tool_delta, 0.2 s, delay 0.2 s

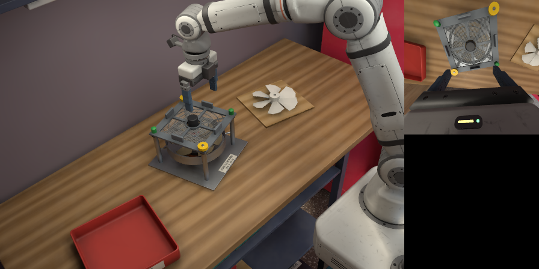R -65 690 932, 0 100 0, 61 0 79, 100. Camera 941, -6 66 74, 100 9 0

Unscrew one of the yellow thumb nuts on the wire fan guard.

R485475522501500595442
